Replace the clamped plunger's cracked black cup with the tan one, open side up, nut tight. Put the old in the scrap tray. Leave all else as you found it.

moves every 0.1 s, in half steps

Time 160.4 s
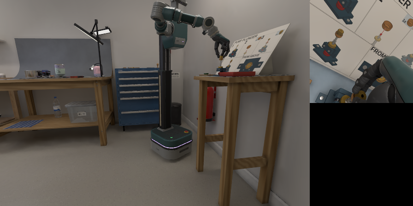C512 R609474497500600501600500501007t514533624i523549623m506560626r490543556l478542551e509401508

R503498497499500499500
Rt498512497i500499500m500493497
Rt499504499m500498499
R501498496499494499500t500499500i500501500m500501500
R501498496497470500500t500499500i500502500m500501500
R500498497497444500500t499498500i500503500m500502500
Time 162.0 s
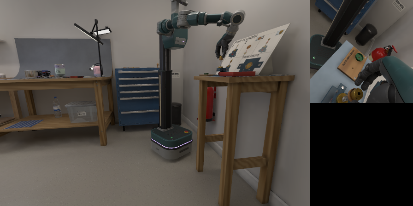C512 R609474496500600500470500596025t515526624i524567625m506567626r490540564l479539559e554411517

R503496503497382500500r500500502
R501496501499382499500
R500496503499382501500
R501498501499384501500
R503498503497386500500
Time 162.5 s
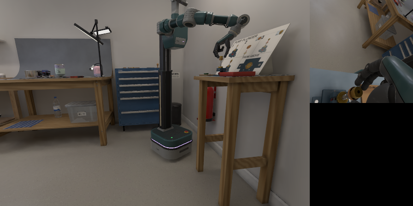C512 R610474496500600500403500526025t515526624i524567625m506567626r490540566l479539559e562406521

R502498504499386499500
R500498506500386500500
R502498504499386501500
R502498504499386501500
R500498506499386499500
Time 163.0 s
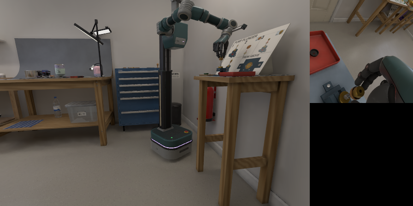C512 R610474496500600500426500433025t515526624i524567625m506567626r490540566l479539559e552395515

R500498506499386499500m500500499
R499498504500386500500
R500500506500386500500
R500498506500386500500
R499498504499386499500
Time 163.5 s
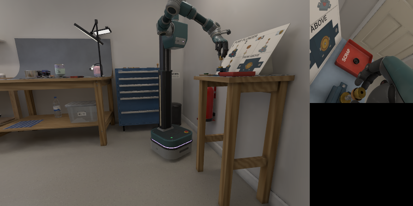C512 R610474496500600501517501401025t515526624i524567625m506567625r490540566l479539559e531389510

R497498503499386499500
R499498501499388499500
R499498501500408500500e452484503
R501498501501430499500
R501498501501444499500
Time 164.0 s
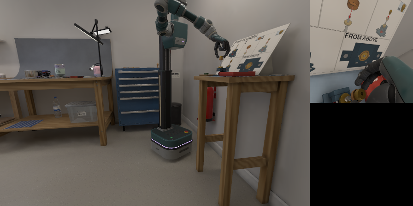C512 R609474497499600500586501448025t515526624i524567625m506567625r490540566l479539559e516385509

R500500503501448499500e502476504
R500498500499460499500
R501498499499480499500
hold
hold
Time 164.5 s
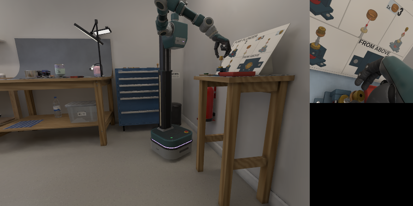C512 R610474496500600500596500473025t515526624i524567625m506567625r490540566l479539559e516382510

R500498506
hold
hold
Rt500503500i500498500m500497500
R500500503500502500500t500505500i500496500m500496500
Rm500496500e491514498
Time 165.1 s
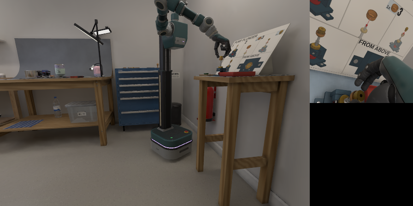C512 R610474496500600500596500473021t515529624i524565625m506565625r490540566l479539559e516382510

R500500503500502500500t500504500i500496500m500496500
R499500504500502500500t500499500i500496500m500496500e487520497
R500498506500508500500i500496500m500496500e490520496
R500500506500526500500i500496500m501500500e486532495
R500500506500548500500i500496500m500501500e487550494
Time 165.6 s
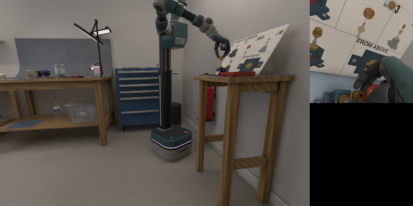C512 R610474497500600501594500465016t515529624i524559625m506561626r490540566l479539559e513387509

R500500503500560500500i500496500e493560493
R500500500500574500500i500495500
R501500501500592500500i500495500
R504498504500608500500i500495500
R503500503500614500500t500506499i499498499m500496499
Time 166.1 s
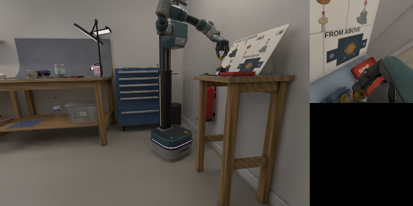C512 R610474496501600501549500413015t515529624i524553626m506564626r490540566l479539559e519397508

R501500501499616501500t501513497i498497498m500492497r500501498l500500498
R499500501500616503500t502518495i498495497m499489496r500500497l501500497e603512514
R497500503501616501500
R496500504501614501500t501512496i499494498m499488496r500500497l501501497
R495500506503614503500t499511496m500487495r500500497e587520526
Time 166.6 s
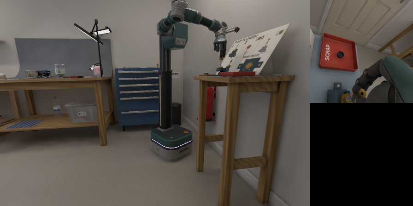C512 R611474495501600499454500411005t517537623i523551624m506564626r490540563l479540556e542401511

R495500509503616503500i498493498l500500498e590498532
R496500510503616503500t497511496i498493497r500500497l500500498
R496500510503616500500l500500498e573500533
R497500513504614498500
R498498514503614500500t497512496r500501498l500501498
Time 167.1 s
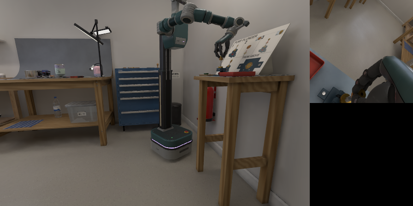C512 R609474494500600498400500491005t517536623i523550624m507563626r490540559l479540553e559402519

R501500514504614498500
R502500515504616498500
R502500515503616497500t497513495i499496498r499501499l500501499
R505500515503614497500
R506500514503614497500
